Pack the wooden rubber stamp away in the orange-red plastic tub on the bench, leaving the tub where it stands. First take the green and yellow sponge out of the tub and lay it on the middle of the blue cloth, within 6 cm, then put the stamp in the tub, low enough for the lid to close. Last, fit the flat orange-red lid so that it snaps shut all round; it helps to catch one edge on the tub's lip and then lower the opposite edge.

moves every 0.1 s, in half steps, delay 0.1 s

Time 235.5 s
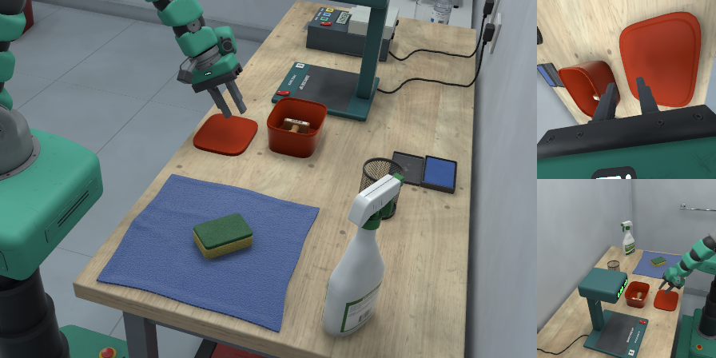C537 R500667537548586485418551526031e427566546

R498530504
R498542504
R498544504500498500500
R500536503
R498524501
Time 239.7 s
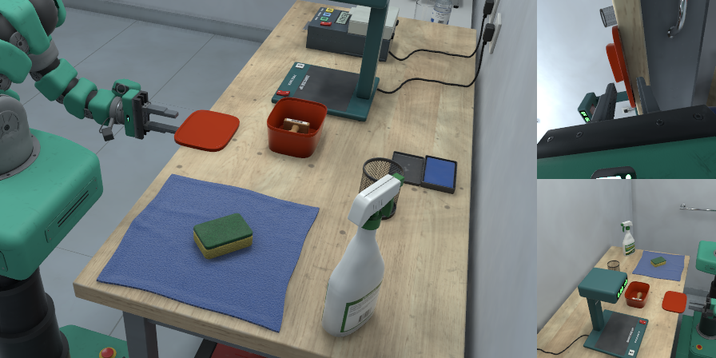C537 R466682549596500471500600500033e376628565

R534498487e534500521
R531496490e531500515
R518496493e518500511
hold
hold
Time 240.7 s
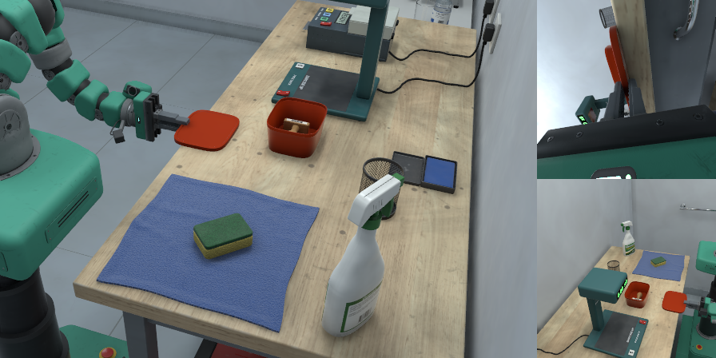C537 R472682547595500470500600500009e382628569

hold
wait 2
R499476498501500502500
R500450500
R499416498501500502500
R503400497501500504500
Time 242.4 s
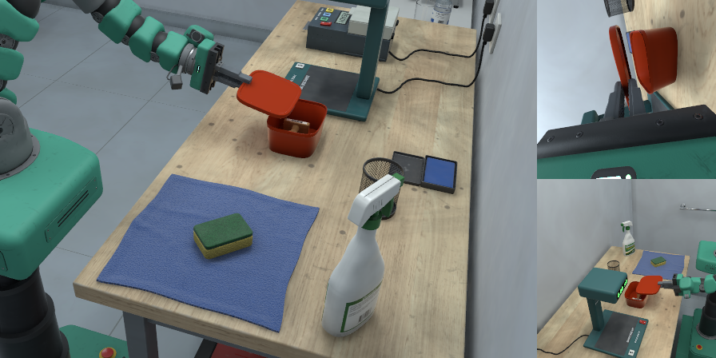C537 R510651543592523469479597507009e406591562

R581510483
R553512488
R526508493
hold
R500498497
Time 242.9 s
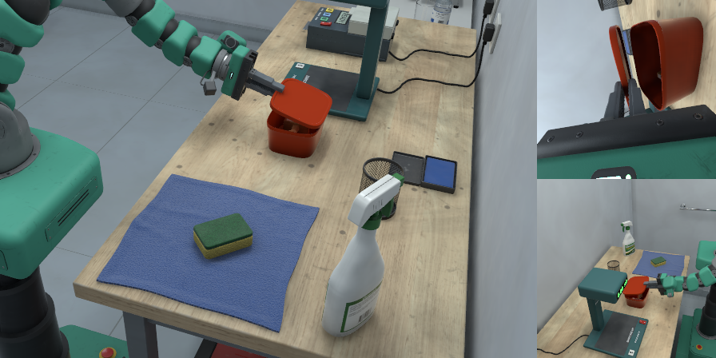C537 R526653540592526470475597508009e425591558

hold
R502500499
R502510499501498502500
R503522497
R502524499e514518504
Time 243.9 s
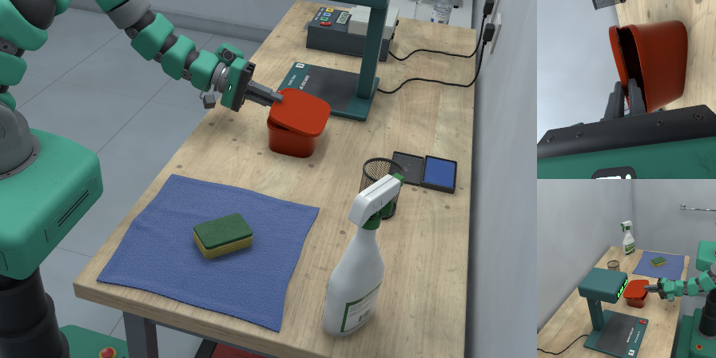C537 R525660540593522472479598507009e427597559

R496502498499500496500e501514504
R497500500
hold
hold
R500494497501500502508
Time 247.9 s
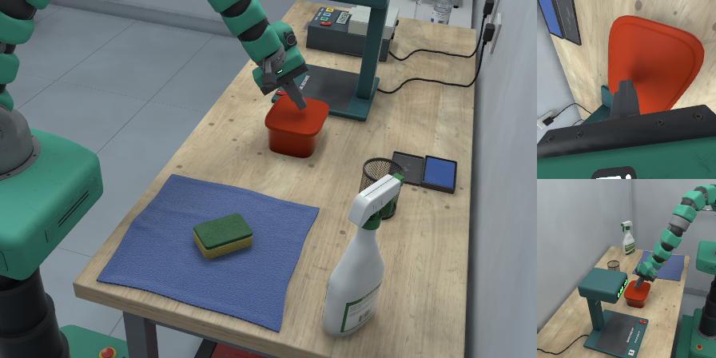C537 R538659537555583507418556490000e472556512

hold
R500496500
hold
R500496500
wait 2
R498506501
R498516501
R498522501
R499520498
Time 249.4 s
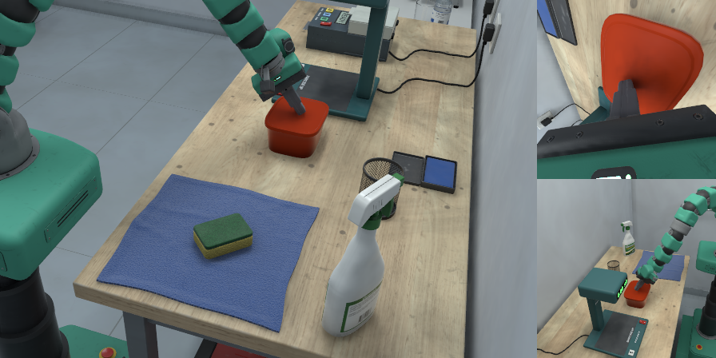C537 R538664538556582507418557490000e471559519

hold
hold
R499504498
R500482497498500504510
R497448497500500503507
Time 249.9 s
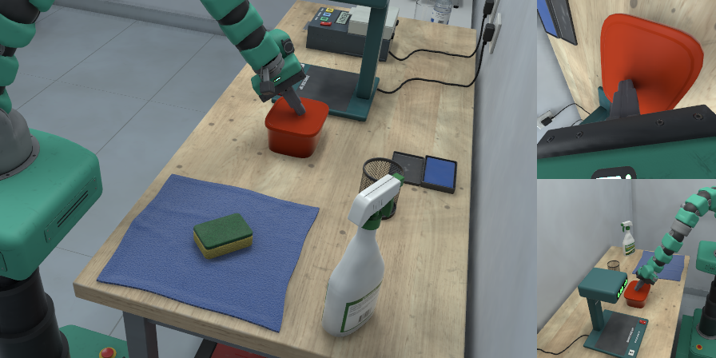C537 R538664538557582507418557490000e470559519

R491416492501500502533
R471408485
R451418474498500501540
R434426467498500501540
R426434460498500501540e439444441
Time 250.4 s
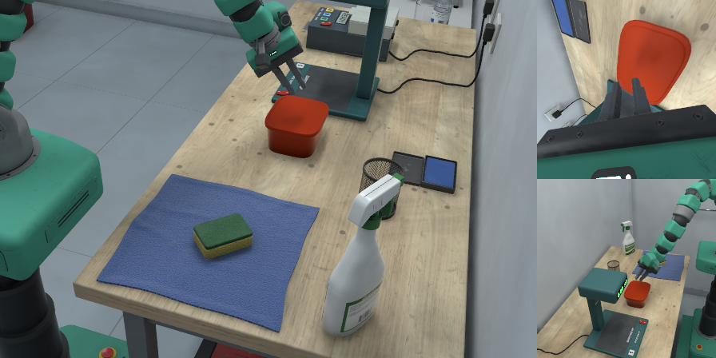C537 R533646535556583507418556490033e465546504

R429438461498500501537e438448440
R433444462e443456443
R448460471
R466470482
R482486492
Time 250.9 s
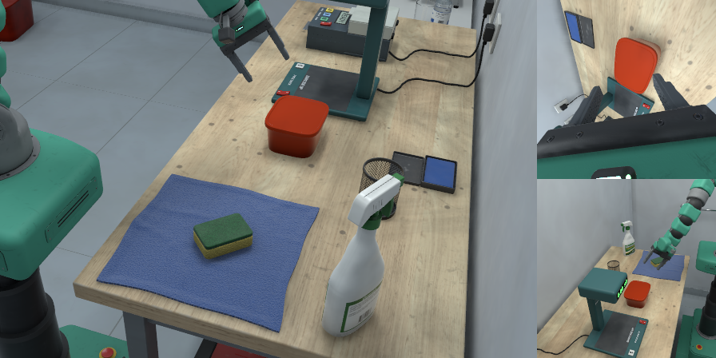C537 R516631526556583507418556490079e450533491

hold
R497498497
hold
R499498498
hold
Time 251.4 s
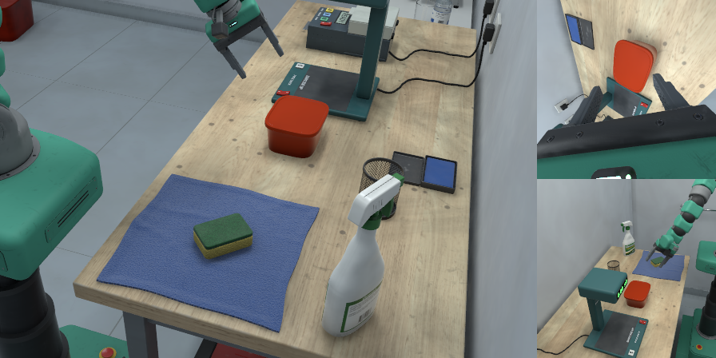C537 R513630525555583507418556489079e448532489

hold
R500500497
hold
hold
hold
hold
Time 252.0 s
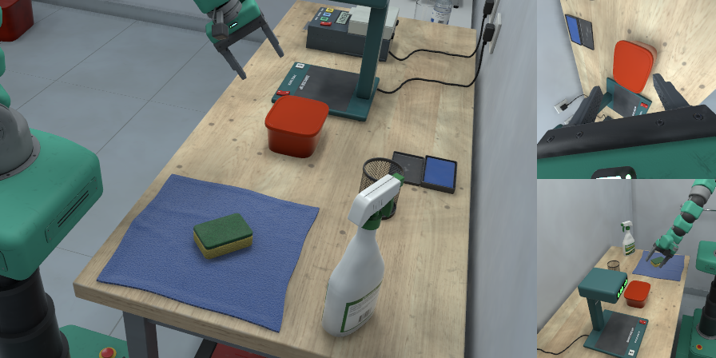C537 R514630525555583507418556489079e448532489

hold
hold
hold
hold
hold
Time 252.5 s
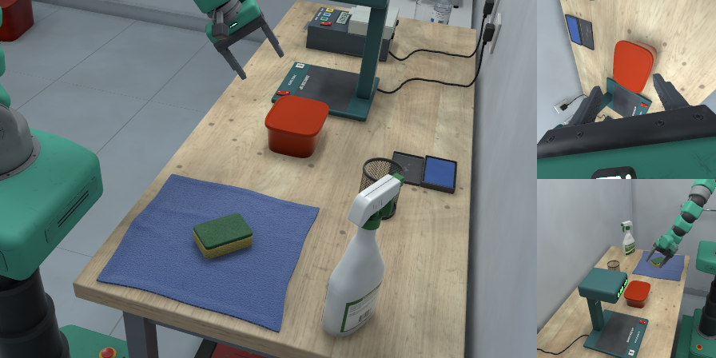C537 R514630525555583507418556489079e448532489

done
